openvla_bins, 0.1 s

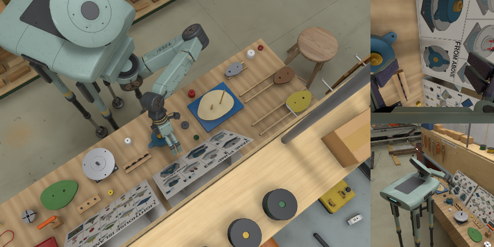R -63 93 1294, 26 72 64, 47 49 -73, 120. Base. Camera 1412, 1 -32 -95

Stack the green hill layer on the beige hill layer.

122 130 128 131 134 135 255 128 128 128
